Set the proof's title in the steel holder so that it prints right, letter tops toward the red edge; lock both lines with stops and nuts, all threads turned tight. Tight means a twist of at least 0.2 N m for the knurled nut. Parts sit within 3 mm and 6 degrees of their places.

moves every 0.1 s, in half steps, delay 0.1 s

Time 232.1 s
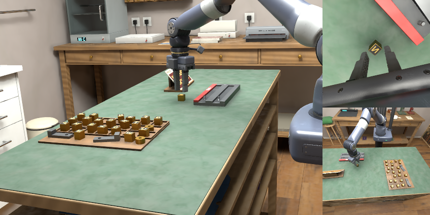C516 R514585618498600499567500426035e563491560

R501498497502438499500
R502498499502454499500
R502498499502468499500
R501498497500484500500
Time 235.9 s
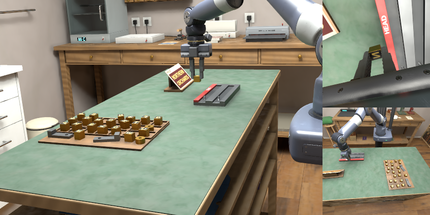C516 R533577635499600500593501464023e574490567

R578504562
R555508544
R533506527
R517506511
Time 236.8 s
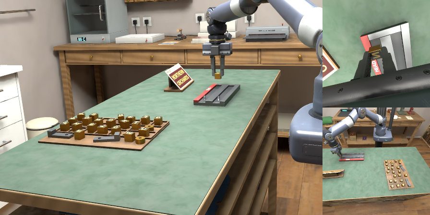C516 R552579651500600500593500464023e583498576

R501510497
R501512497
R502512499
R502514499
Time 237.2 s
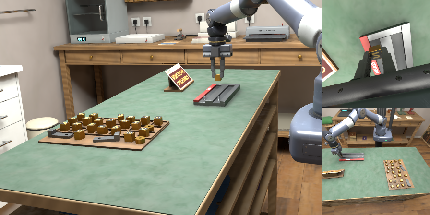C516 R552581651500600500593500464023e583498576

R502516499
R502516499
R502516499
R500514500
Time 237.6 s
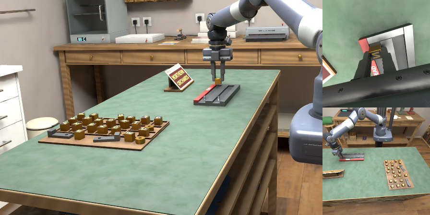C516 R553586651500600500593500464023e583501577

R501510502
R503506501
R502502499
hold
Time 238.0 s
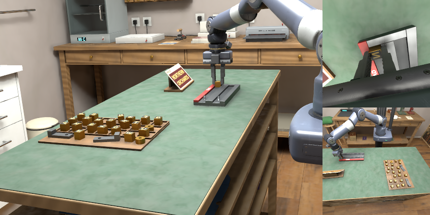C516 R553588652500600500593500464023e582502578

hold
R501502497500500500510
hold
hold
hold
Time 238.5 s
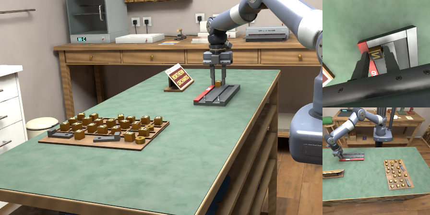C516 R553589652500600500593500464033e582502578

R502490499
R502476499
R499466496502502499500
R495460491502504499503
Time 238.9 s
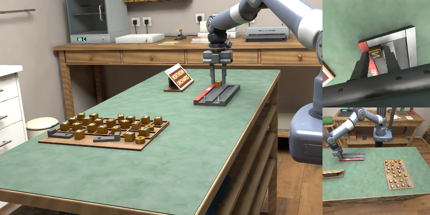C516 R553587652500600500593500464033e583501577

R481468470500510500500
R460484440500520500500
R438494411500530500500
R428498396500538500500
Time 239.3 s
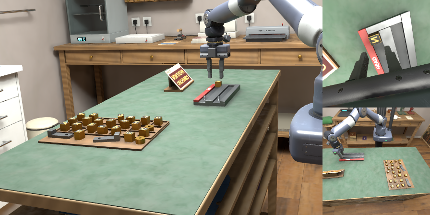C516 R548581645500600501590500456036e581494572

R420498386500542500500
R419498382500542500500
R420498386498542501500
R420498384498542501500
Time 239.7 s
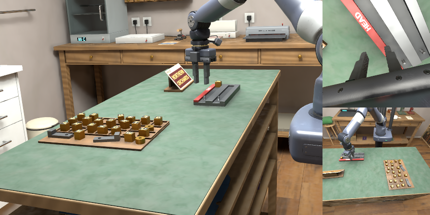C516 R531581622500600501573501432036e573482560

R420498386500542500500
R420498386500542500500
R421498388498542501500
R421498388500542500500
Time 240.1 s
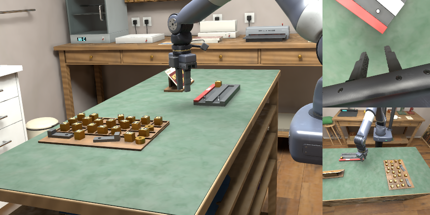C516 R513581596500600501548501412036e564477547

R423498387500540500500
R420498386500542500500
R421498388498542501500
R418500386498542501500
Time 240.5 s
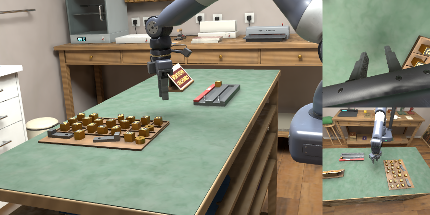C516 R496581572500600501519501402036e556476535

R420500386500542500500
R420498386500542500500
R424498389501542502500
R429500398501540502500
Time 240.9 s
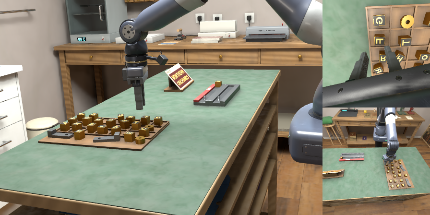C516 R478581547501600501488501401036e546480522

R442506416498532501500
R454510435498524501500
R470512457498516501500
R486510477501508502500
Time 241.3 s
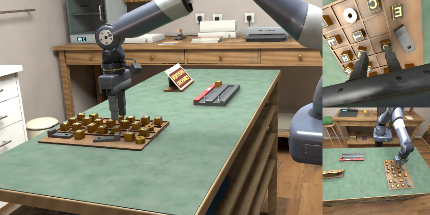C516 R463583526501600500462501407036e538488512

R497506492501504502500
hold
R503498501
hold
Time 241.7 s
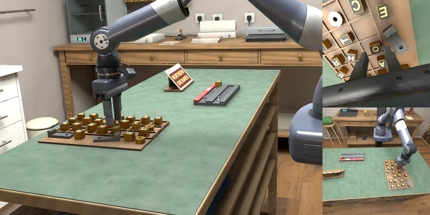C516 R462584524500600501460501408036e537489512

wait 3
R503498503
hold
hold
R503498501
hold
hold
R503502501
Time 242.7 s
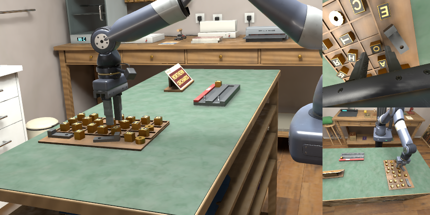C516 R462584525500600500460500408036e537489512

R502508499
R502516499497498499500
R504520499
R504520501
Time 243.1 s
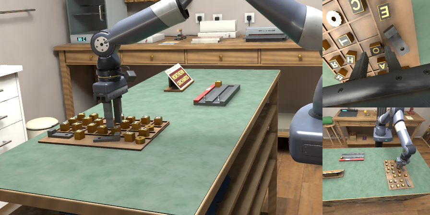C516 R462587525501600500461500408036e536490512

R502516499
R502510499
R503504501
R503500501
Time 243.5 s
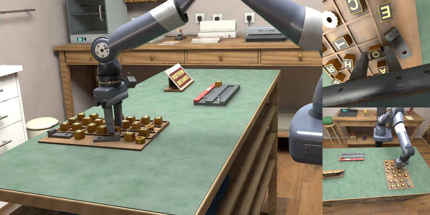C516 R462590525501600499461500408036e535492512

hold
R502498499501500502464
hold
R503498501500500500500
hold
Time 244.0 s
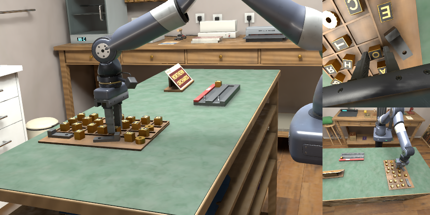C516 R462590524500600500461500408027e536491512

R503498501
hold
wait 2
R503482501
R503466501
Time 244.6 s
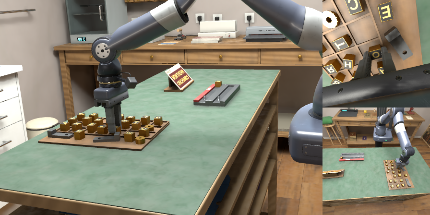C516 R462590525500600500461500408023e535492512

R504448505
R510442511500496500500
R528456537500486500500
R549480563500476500500
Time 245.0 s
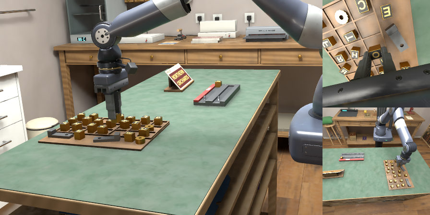C516 R464579527500600500463500407023e538487513

R564494588500468500500
R576498603500460500500
R583498613500458500500
R582498609500458500500
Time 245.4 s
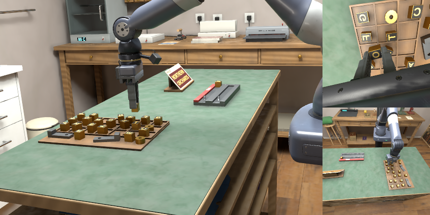C516 R478579547500600500488500401023e546479521

R583498611500458500500
R581498607500458500500
R582498609500458500500
R581496607500458500500
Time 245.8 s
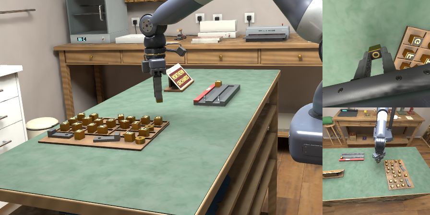C516 R496579571500600499520499402023e555475533

R582496609500458500500
R583498611500456500500
R583500611500456500500
R583498611502458499500
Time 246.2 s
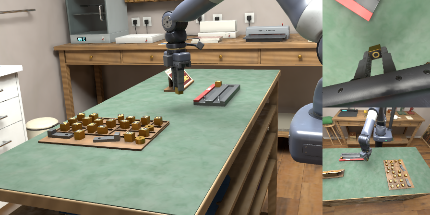C516 R513578595500600499550499413023e564475544

R580498610502458499500
R580500608500458500500
R580500610501458502500
R579498606501458502500
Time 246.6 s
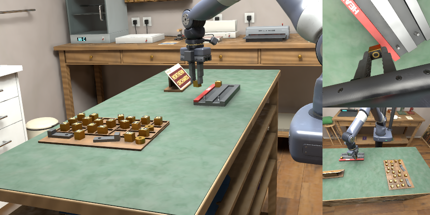C516 R531579619500600499574499433023e572480557

R577498600500460500500
R570500592502464499500
R555504574502470499500
R539508552500478500500
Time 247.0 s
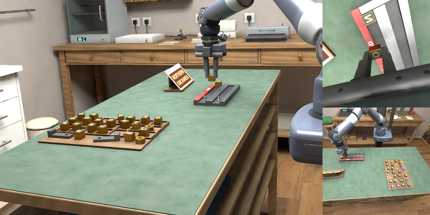C516 R546579641500600499590499456023e579489569

R522508528500488500500
R511504513
R503500503503498501500
hold
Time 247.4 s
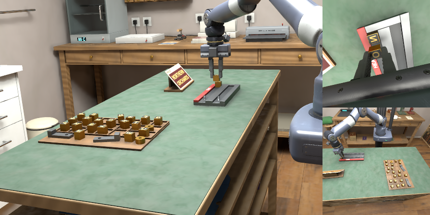C516 R550581647500600499593499464023e582495574

hold
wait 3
R501498496
hold
R501496496
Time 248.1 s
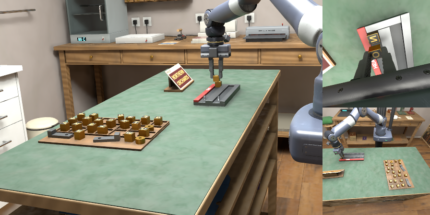C516 R550581646500600500593500464023e582494573

hold
hold
R501504497
R503508497500502500500
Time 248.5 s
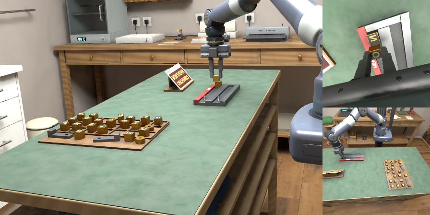C516 R550581646500600500593500464023e582494573

R503514497
R502518499
R502520499
R502516499
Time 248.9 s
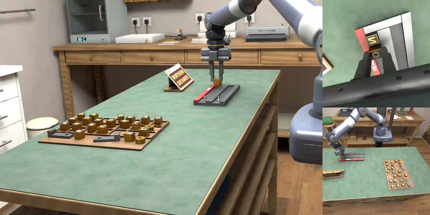C516 R550585646500600500593500463023e582495574

R503512501
R503510501
R503506501
R502502499
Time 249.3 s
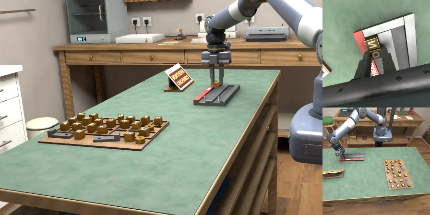C516 R551588647500600500593500463023e581497575

hold
R499500498
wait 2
R501500497500500500510
hold
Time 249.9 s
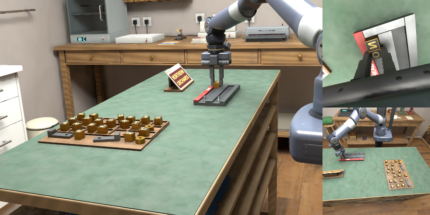C516 R551588647500600500593500463024e581498575

hold
hold
R502496499
R502484499
R499472498
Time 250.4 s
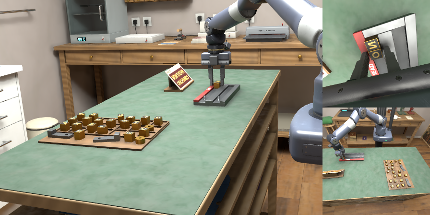C516 R551588647500600500593500463033e581497575

R495464491500502500497
R485464482500506500497
R460476457500514500500
R435490429500522500500
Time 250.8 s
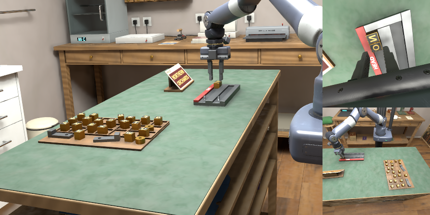C516 R549582645500600500592500461030e581494573

R418496410500528500500
R409498402500532500500
R403498396500534500500
R405498395500534500500
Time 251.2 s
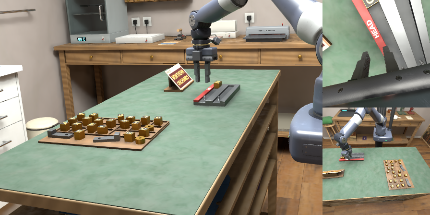C516 R532581627500600500583500444030e573486563

R407498397500536500500
R405498397500536500500
R406498399500534500500
R406498399500534500500
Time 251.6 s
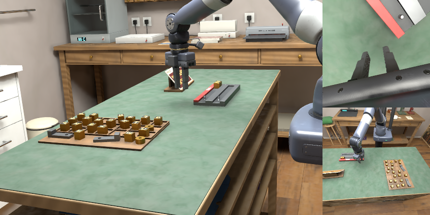C516 R511581605500600500565500424030e563482552

R405498397498534501500
R405498397498534501500
R406498399500534500500
R406498399500534500500
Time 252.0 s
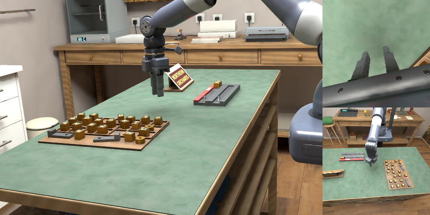C516 R490581583500600500544500410030e552484541

R413500407500532500500
R421502413500530500500
R439508432501524502500
R456512452499516503500
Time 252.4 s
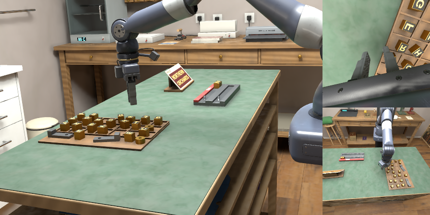C516 R471581562501600500521500402030e542491531

R476512472498510501500
R490510489
R499504496
R502500499
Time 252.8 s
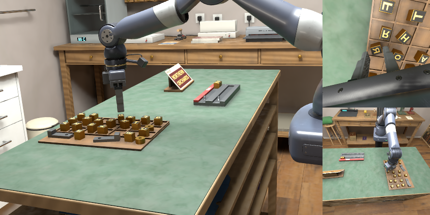C516 R464584555501600500512500401030e537495527

hold
hold
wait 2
R505498502
hold
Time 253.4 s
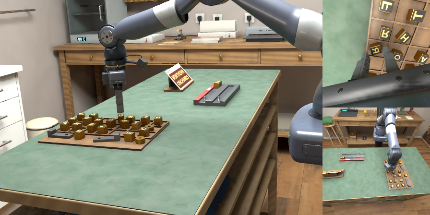C516 R464584555501600499512499401030e537496527

hold
hold
R503504501501500502500
R503510501
R504516501
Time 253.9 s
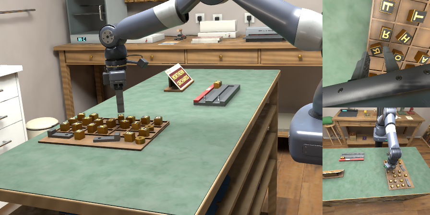C516 R464584555500600500512500401030e538495528

R504520501
R503520501
R503516501
R502510499
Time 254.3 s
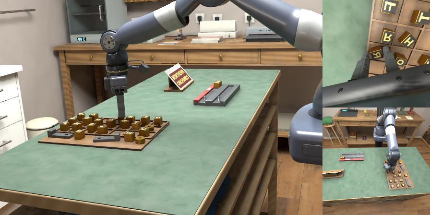C516 R464589555500600500512500401030e537497528

R502504499
hold
R503500501500500500470
hold
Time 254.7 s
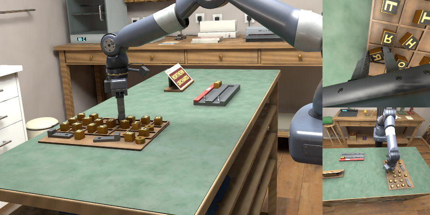C516 R464590555500600500512500401030e537498528

hold
R502498499
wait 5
R502498499
hold
hold
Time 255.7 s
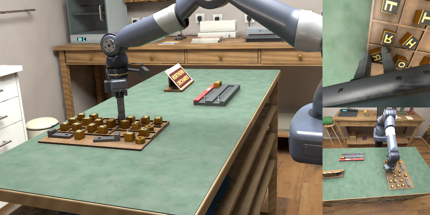C516 R464590555500600500512500401023e536498528

R502482499
R502464499501502502500
R505448502
R512444511500506500500
R533458533500522500500
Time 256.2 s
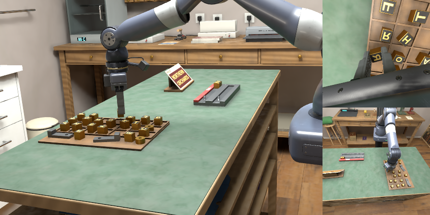C516 R465583555499600500511500401023e539492528

R556480557500538500500
R577494577500552500500
R590496590500562500500
R599496597500566500500
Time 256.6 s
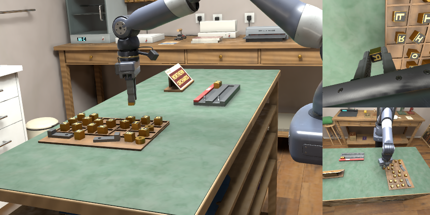C516 R475579566499600500485500401023e545487532

R600498599499568498500
R599498597499568498500
R599498597502568499500
R600498599502568499500
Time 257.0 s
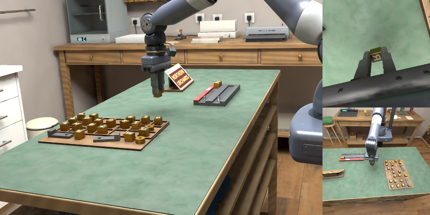C516 R496579587500600499439499421023e556481543

R597498596500566500500
R597498596500566500500
R597498596502566499500
R597498596502566499500
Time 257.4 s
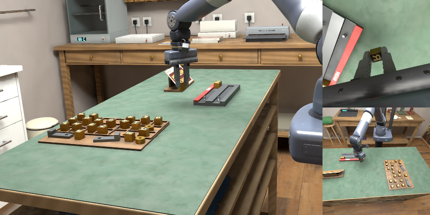C516 R517579609499600500408499461023e567480553

R596498594500566500500
R590498590500562500500
R583500581501556497500
R567504566501546497500
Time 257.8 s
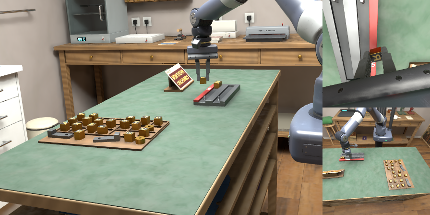C516 R540579632499600500401499515023e578486566

R548508547500534500500
R527508524500518500500
R512504511502508499500
hold
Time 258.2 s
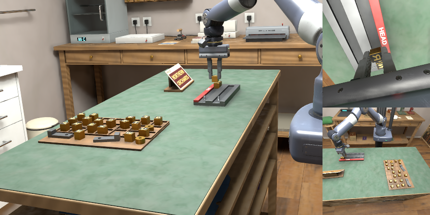C516 R549580641500600499406500535023e581490570

hold
R501498497
R501498497
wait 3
R499498496
hold
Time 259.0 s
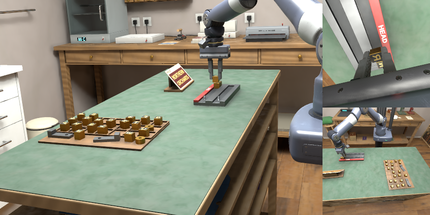C516 R549581641500600500407500536023e581490570

hold
hold
R502504499
R502510499
R502516499
